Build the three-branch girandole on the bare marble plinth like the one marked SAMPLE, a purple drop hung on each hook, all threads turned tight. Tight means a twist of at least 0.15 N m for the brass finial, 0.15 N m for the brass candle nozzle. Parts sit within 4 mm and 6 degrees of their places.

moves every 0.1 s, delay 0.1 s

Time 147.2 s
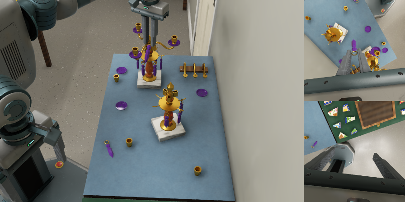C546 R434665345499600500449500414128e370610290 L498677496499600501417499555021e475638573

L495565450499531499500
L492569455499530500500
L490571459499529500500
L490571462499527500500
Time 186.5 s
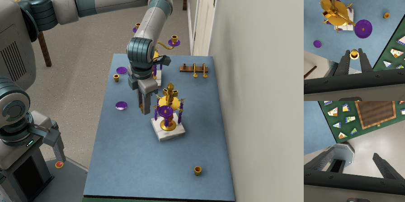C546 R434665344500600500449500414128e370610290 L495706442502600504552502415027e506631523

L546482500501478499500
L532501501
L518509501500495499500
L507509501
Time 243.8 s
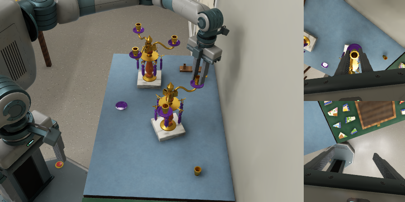C546 R434665345500600500449500414128e370610290 L546708480495600498555501417027e495645548

L498498500496573498500
L498499500496573498500
L499499500496573498500e502499497
L499499500496573498500
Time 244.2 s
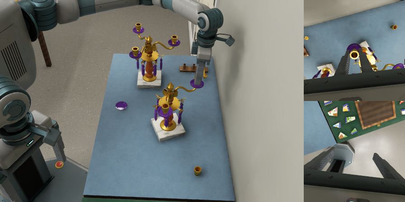C546 R434665345500600500449500414128e370610290 L545707480495600498476496403027e495645548

L499498500496573498500
L498498500496573498500
L498498500496573498500
L499498500496573498500e502498497
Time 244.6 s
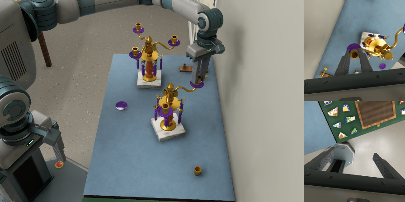C546 R434665345500600500449500414128e370610290 L545708480495600498412494453027e495645548

L499498500496573499500
L499498500496573499500
L499498500496573499500
L499498500496573498500
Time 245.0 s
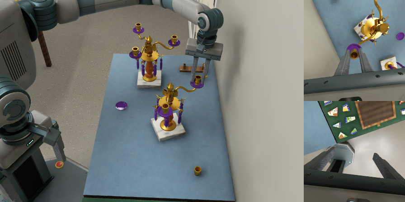C546 R434665345500600500449500414128e370610290 L545708480494600497406495534027e495645548

L499498500496572498500e502499497
L499498501496573498500
L499498501496573498500
L499498501496573498500
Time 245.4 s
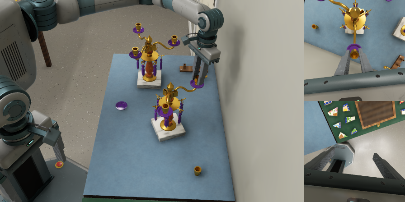C546 R434665345500600500449500414128e370610290 L545708480494600498461500592027e495645548

L499498500496573498500e501499498
L499499500496571498500
L499499500497554499500
L499499500498532499500
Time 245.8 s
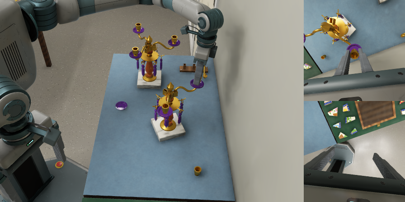C546 R434665345500600500449500414128e370610290 L545708480494600498541504591027e495644548

hold
L499498500
hold
hold
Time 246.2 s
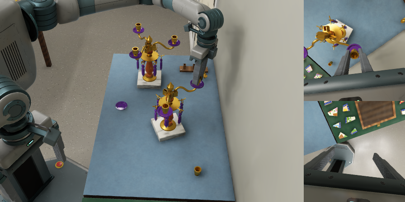C546 R434665345500600500449500414128e370610290 L545708480494600498557505582027e495645548

L499499500502477500512
L499499500503455501500
L499499500504436501500e502499497
L499499500504429501500
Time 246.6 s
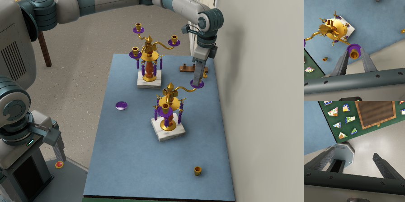C546 R434665345500600500449500414128e370610290 L545708480494600498531504595039e495645548

L499498500504426501500
L499498500504424502500
L498499500504424502500
L498499500504424502500e502499497
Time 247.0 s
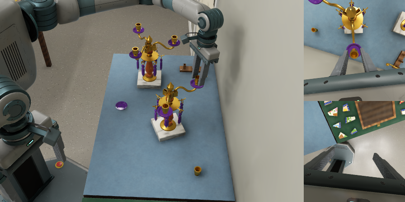C546 R434665345500600500449500414128e370610290 L545707480494600498450499586039e495645548

L499499500504425502500
L499498500505425501500
L499499500505425502500
L498499500505424502500
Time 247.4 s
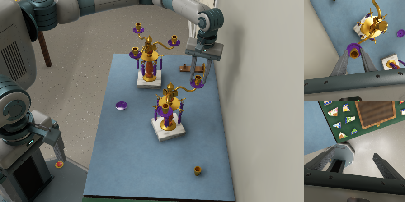C546 R434665345500600500449500414128e370610290 L545708480494600498402495518039e495645548

L498499500504424502500e501501498
L499499500504424501500
L499498500504425501500
L499498500504425502500e502499497
